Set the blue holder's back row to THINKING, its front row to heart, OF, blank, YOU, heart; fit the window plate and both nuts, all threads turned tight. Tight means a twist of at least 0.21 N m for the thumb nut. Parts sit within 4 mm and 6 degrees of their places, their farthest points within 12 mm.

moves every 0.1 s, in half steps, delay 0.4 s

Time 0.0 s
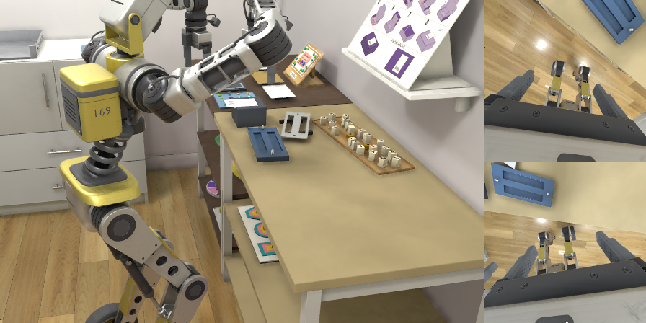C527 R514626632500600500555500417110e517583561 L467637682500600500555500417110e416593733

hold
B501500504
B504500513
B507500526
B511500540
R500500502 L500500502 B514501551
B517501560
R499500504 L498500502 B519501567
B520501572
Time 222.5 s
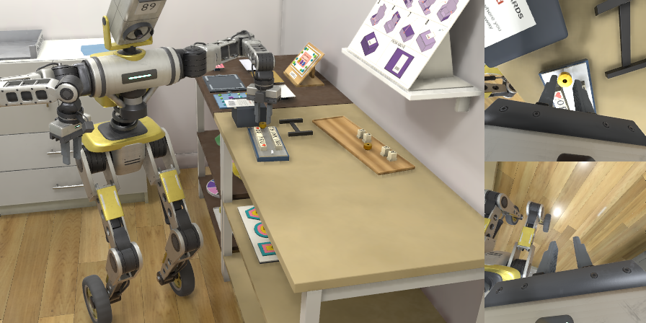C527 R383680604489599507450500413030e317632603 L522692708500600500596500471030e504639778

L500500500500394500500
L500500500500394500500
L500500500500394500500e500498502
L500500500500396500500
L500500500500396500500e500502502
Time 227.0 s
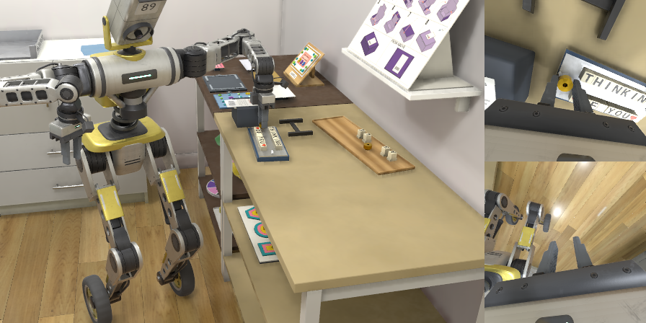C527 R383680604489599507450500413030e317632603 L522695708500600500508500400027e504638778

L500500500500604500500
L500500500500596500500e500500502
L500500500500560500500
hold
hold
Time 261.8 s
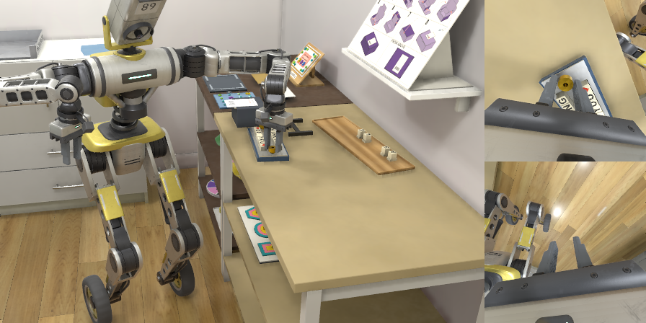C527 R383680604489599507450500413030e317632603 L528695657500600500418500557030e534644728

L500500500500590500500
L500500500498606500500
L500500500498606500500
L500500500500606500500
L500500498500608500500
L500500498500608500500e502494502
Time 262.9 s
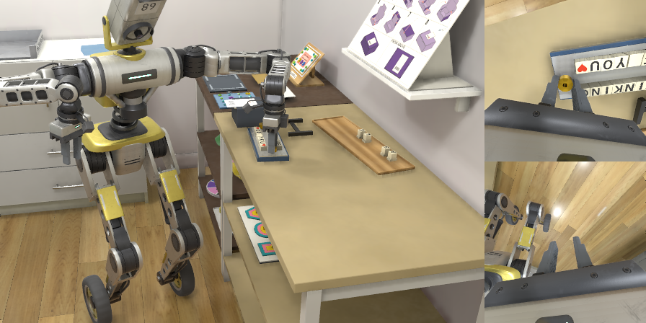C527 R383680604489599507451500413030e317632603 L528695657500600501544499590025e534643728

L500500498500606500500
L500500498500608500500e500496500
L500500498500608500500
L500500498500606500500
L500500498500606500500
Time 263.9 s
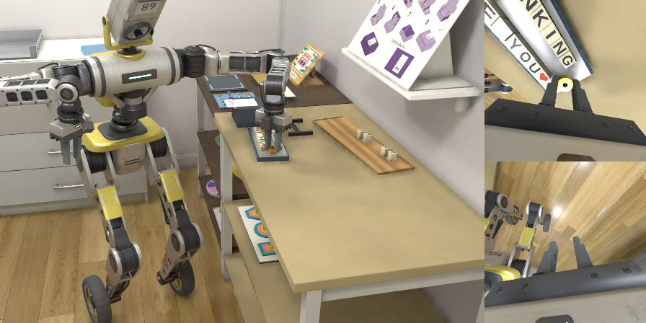C527 R383680604489599507450500413030e317632603 L528695657501600500571499429025e534644729

L500500498500608500500
L500500500500606500500
L500500500500606500500
L500500500500606500500
L500500500500606500500e501494496
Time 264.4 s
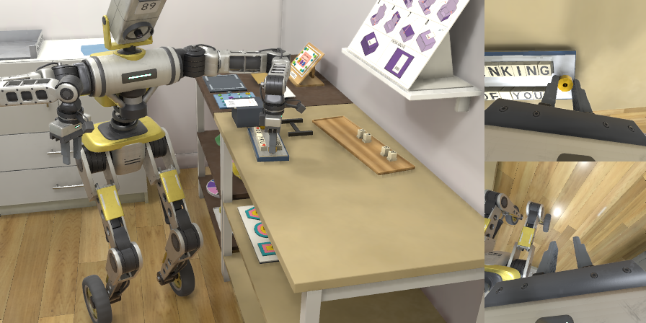C527 R383680604489599507450500413030e317632603 L528695657500600499478499403025e534643729

L500500500500600500500
L500500500500564500500
hold
hold
hold
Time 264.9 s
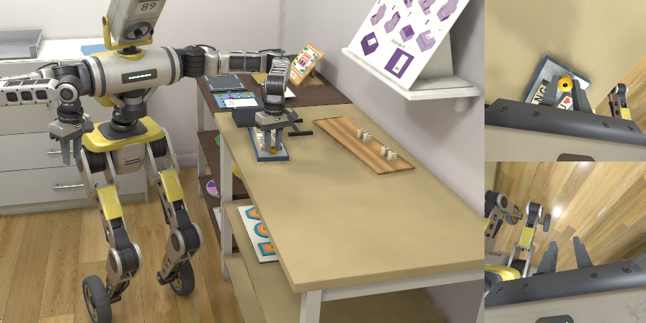C527 R383680604489599507450500413030e317632603 L528695657500600499406499466025e534643729

L500490500500484500510
L500484500500464500505
L500486500500434500500
L500492500500406500500
L500496500500394500500
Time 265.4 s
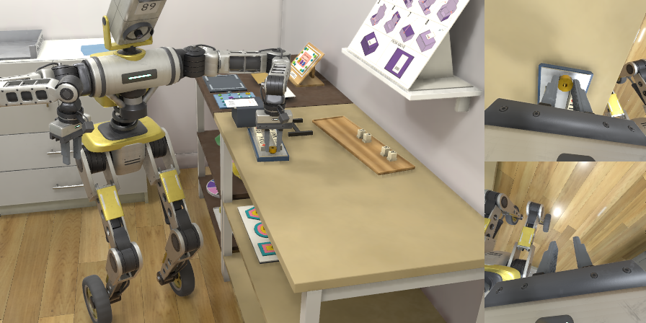C527 R383680604489599507450500413030e317632603 L528695657499600500400499493025e534643729

L500496500502390500500
L500498500502390500500e501496496
L500500498500392500500
L500500500498392500500
L500500500500390500500
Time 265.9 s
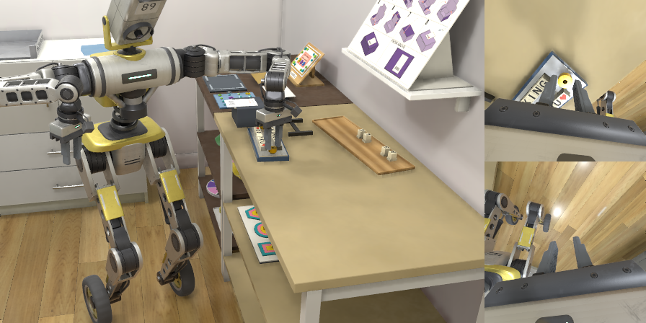C527 R383680604489599507450500413030e317632603 L528692657500600499426499433030e534643729

L500500500500390500500
L500500500500390500500
L500500500500390500500e500496498
L500500500500392500500
L500500500500392500500
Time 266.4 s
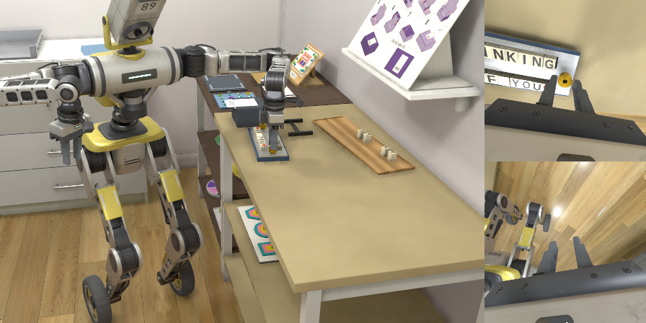C527 R383680604489599507450500413030e317632603 L528692657500600500520500402030e534643729

L500500500500390500500
L500500500500390500500
L500500500500392500500
L500500500500392500500e500496498
L500500500500390500500
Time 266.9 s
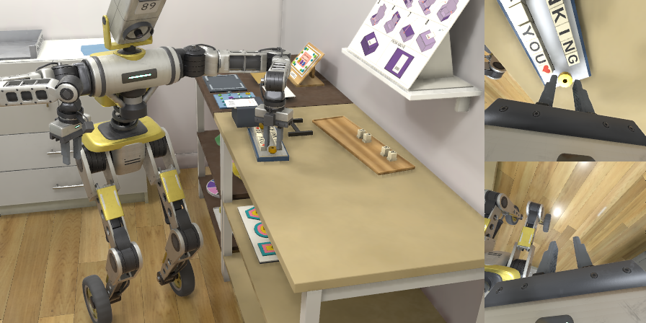C527 R383680604489599507450500413030e317632603 L528692657500600500594500466030e534642728

L500500500500390500500
L500500500500390500500
L500500500500390500500
L500500500500392500500e500496498
L500502500502392500500
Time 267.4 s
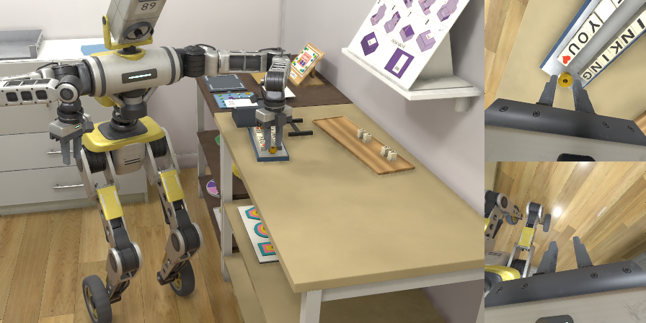C527 R383680604489599507450500413030e317632603 L528692657500600500578500563030e534642728

L500504500500390500500
L500504500500390500500
L500504500500396500500
L500512500500422500500
L500516500500450500500
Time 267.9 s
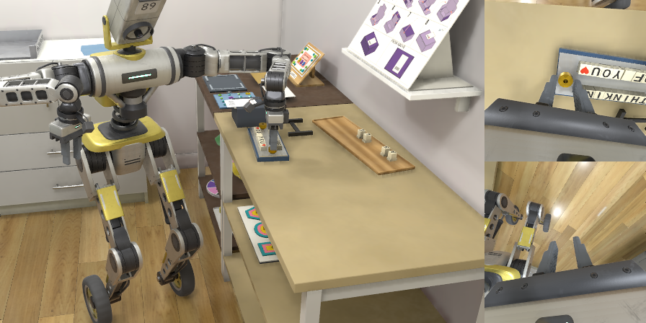C527 R383680604489599507450500413030e317632603 L528692657500600500476499597030e534643728

L500512500500476500500
hold
hold
L500500500500500500500
hold
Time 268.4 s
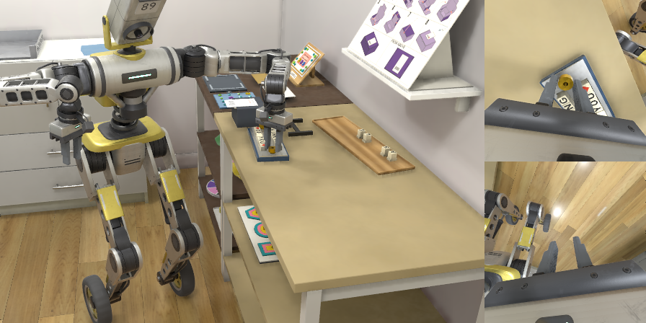C527 R383680604489599507450500413030e317632603 L528695657500600500418500557030e534644728

L500500500500508500482
L500500500500544500500e500494498
L500500500500584500500
L500500500500604500500
L502500500500606500500
L502500500500606500500
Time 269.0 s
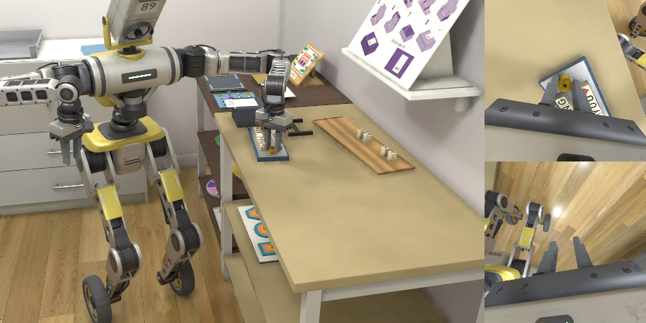C527 R383680604489599507450500413030e317632603 L528695657500600500426500567025e534643728

L502500500500608500500
L502500498500608500500e502494502
L502500498500606500500
L502500498500606500500
L502500498500606500500
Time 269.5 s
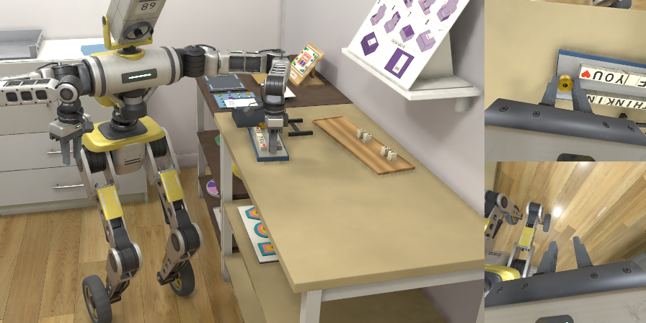C527 R383680604489599507450500413030e317632603 L528695657500600500505500600025e534644728

L500500498500606500500
L500500498500608500500
L500500498500608500500
L500500498500606500500e500494498
L500500498500606500500
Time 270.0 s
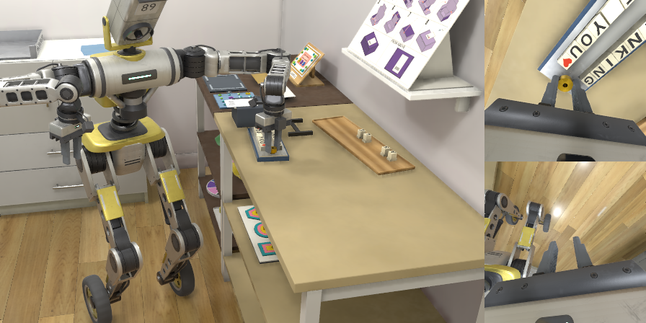C527 R383680604489599507450500413030e317632603 L528695657500600500587500549025e534643728

L500500498500608500500
L500500498500608500500
L500500498500606500500
L500500498500606500500
L500500498500608500500
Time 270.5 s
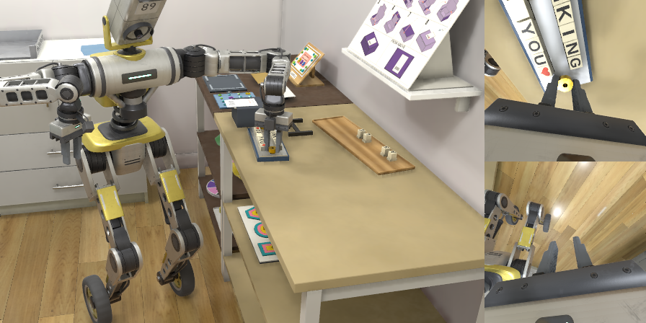C527 R383680604489599507450500413030e317632603 L528695657500600500588500453025e534643729

L500500498500608500500
L500500498500606500500e500496498
L500500498500606500500
L500500500500606500500
L500500500500608500500
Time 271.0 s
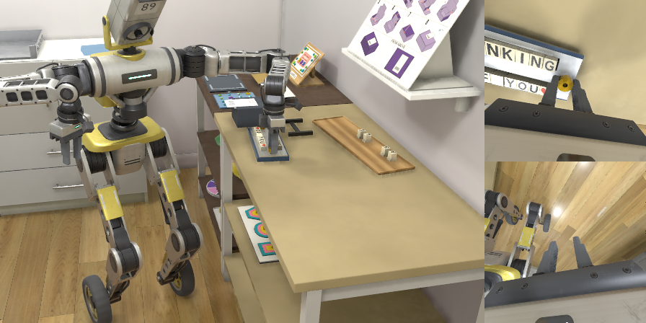C527 R383680604489599507450500413030e317632603 L528695657500600500498500400025e534643729

L500500500500608500500
L500500500500606500500
L500500500500600500500e501494496
L500500500500562500500
L500500500500522500500
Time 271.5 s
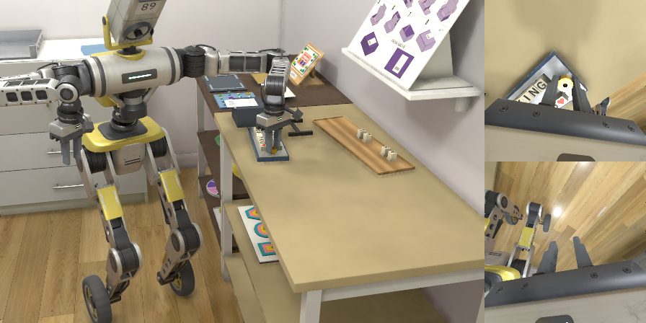C527 R383680604489599507450500413030e317632603 L528695657500600500420500440025e534643729

hold
hold
L500490500500484500510
L500482500500464500505
L500484500500434500500
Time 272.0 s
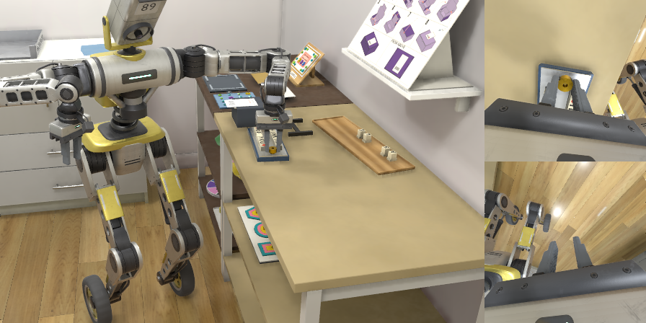C527 R383680604489599507450500413030e317632603 L528695657500600500400500494025e534643729

L500492500500406500500
L500496500500392500500
L500498500500390500500
L500498500500390500500
L500500500500390500500e500496498
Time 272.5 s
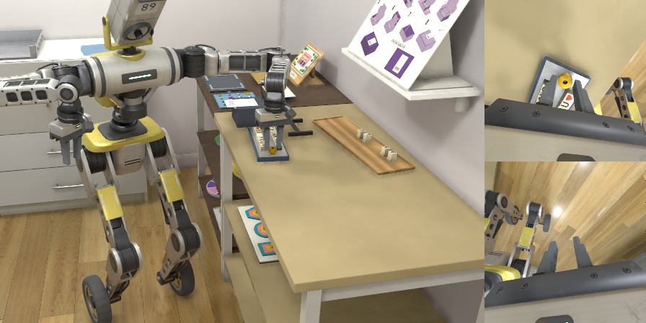C527 R383680604489599507450500413030e317632603 L528693657500600499409500458030e534642729

L500500500500390500500
L500500500500390500500
L500500500500390500500
L500500500500392500500
L500500500500392500500e500496498
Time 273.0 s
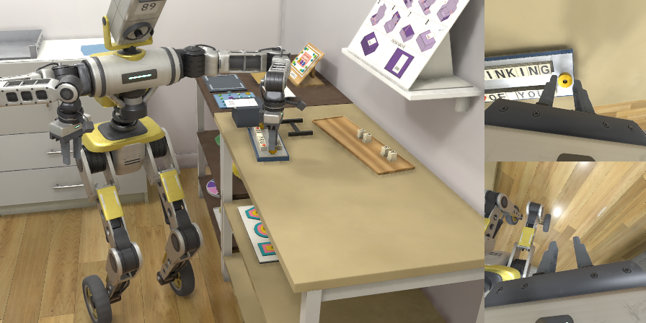C527 R383680604489599507450500413030e317632603 L528692657500600500490500401030e534642729

L500500500500390500500
L500500500498390500500
L500502500500390500500
L500500500500390500500
L500500500500390500500
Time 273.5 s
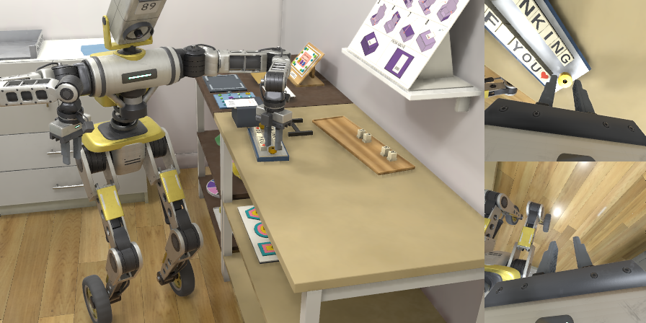C527 R383680604489599507450500413030e317632603 L528692657500600500580500440030e534642728

L500500500500390500500e500496498
L500500500500390500500
L500500500500390500500
L500504500500390500500
L500504500500390500500
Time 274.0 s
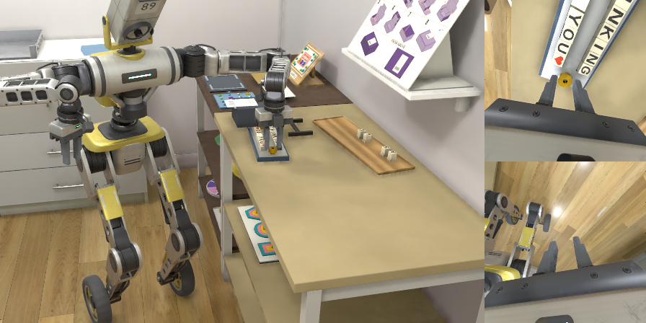C527 R383680604489599507450500413030e317632603 L528692657500600500593500538030e534643728

L500504500500396500500e500498498
L500510500500422500500
L500516500500450500500
L500514500500476500500
hold
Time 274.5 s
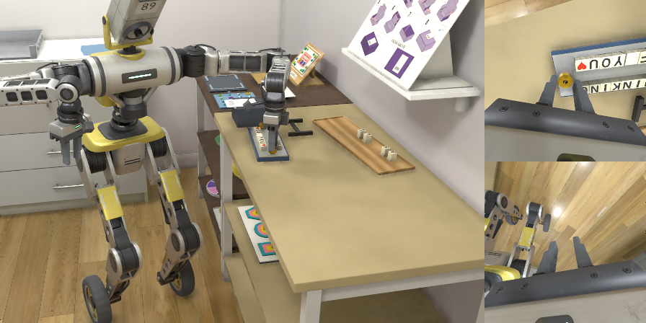C527 R383680604489599507450500413030e317632603 L528693657500600500515500599030e534643728

hold
hold
L500500500500542500482
L500500500500584500500
L500500500500600500500
L500500500500600500500
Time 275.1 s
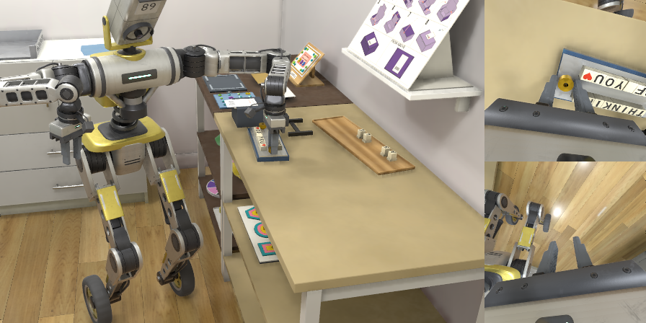C527 R383680604489599507450500413030e317632603 L528695657500600500483500599030e534643729

L500500500500600500500e500496498
L500500500500600500500
L500500500500600500500
L500500500500602500500
L500500500500602500500
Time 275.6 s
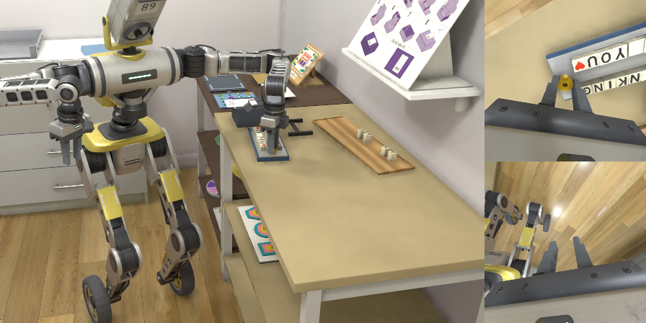C527 R383680604489599507450500413030e317632603 L528695657500600500549500587025e534643728

L500498500500600500500
L500498500500600500500e501492504
L500498500500594500500
L500498500500558500500
L500498500500520500500
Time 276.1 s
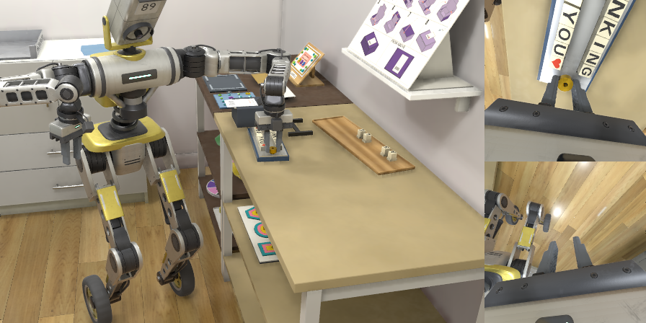C527 R383680604489599507450500413030e317632603 L528695657500600500599500511025e534643728

L500498500500504500500
hold
hold
hold
hold
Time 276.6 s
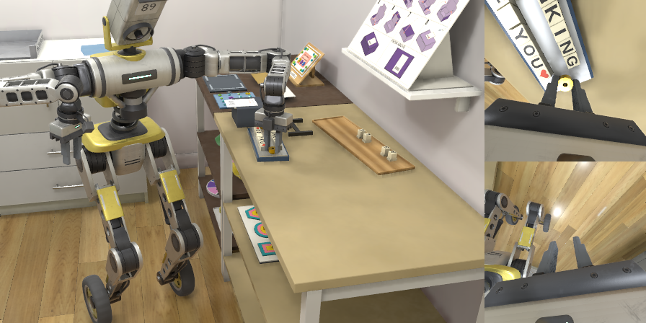C527 R383680604489599507450500413030e317632603 L528695657500600500587500450025e534642729

hold
hold
L500496500
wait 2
L500496500500536500500
L500496500500572500500
L500496500500586500500
L500496500500586500500
L500496498500586500500
L500496498500582500500
L500496498500552500500
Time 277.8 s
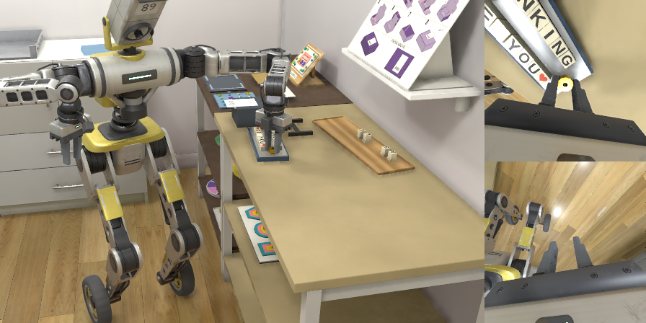C527 R383680604489599507450500413030e317632603 L528695657500600500570500429025e534643729

L500496498500522500500
hold
hold
L500498498498502500510
L500498498498502500504
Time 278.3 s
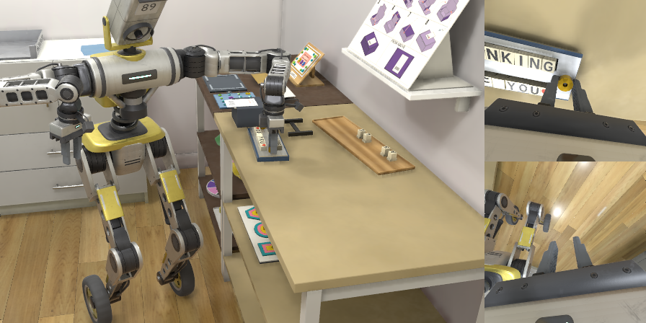C527 R383680604489599507450500413030e317632603 L528695657500600500510500400026e534643729

hold
hold
hold
hold
hold
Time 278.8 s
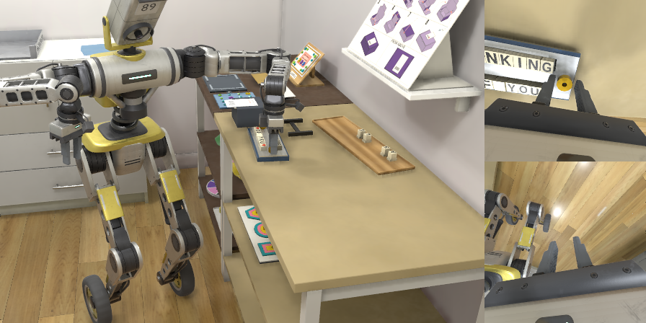C527 R383680604489599507450500413030e317632603 L528695656500600499507499400030e534643729

hold
hold
L500502502
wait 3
L500482500
L498462502
L485448513
L472438527e498480520
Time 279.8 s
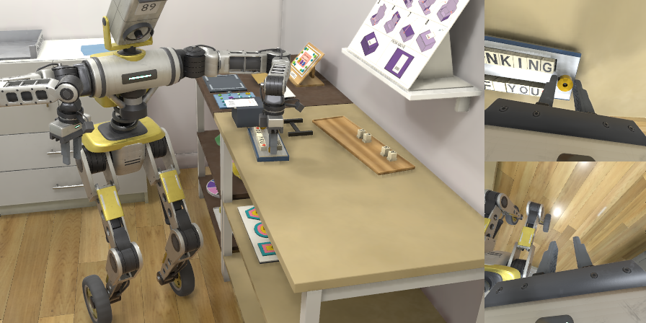C527 R383680604489599507450500413030e317632603 L528695657500600499507499400030e534643729

L464426538e493476523
L459420541e494476519
L461428541
L464442538
L469466533
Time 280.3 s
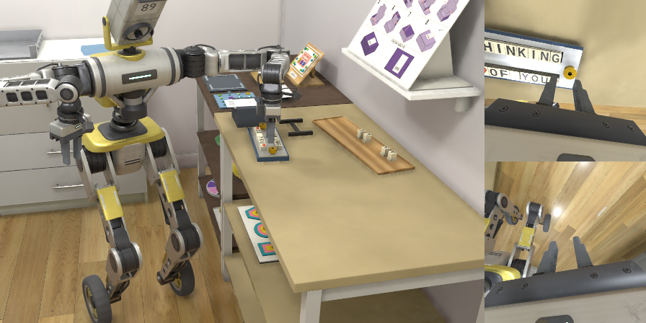C527 R383680604489599507450500413030e317632603 L525685660500600499507499400030e534640731

L474484525
L482496517
L490502510
L495504505
hold
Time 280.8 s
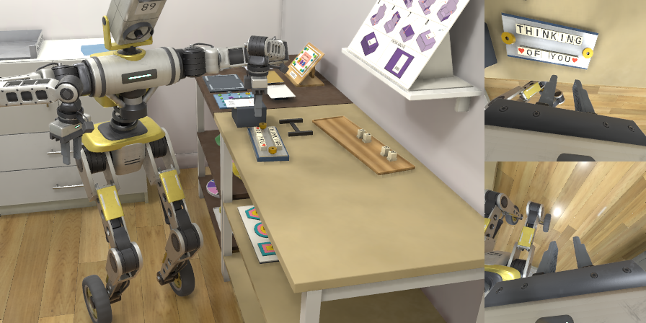C527 R383680604489599507450500413030e317632603 L514668671501600499507499400030e532636737

hold
hold
hold
hold
hold
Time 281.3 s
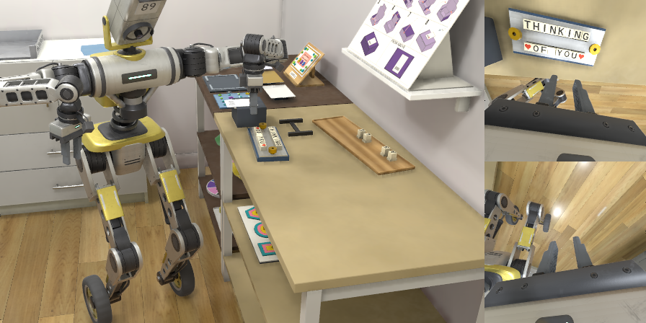C527 R383680604489599507450500413030e317632603 L512668673500600499507499400030e532636738

hold
hold
hold
hold
hold
